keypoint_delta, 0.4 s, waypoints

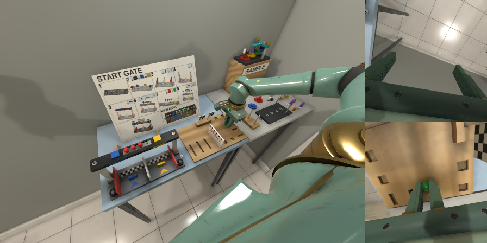R 225 505 437, 0 100 0, -44 0 90, 13. L -498 281 36, 0 100 0, -81 0 -58, 110. Base. Camera 531, 0 74 67, 100 0 0

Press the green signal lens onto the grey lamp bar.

R470453483495500512506500488 L500500500
